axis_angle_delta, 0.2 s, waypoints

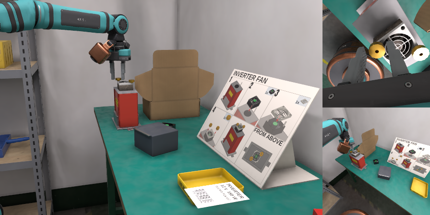R 690 35 209, 0 0 -100, 56 -83 0, 34. Camera -136 -1016 411, 70 67 -25, 69 -72 0

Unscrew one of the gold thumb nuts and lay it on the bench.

position: 0.0 0.0 0.0; rotation: 0.03 0.01 -1.00 12.5
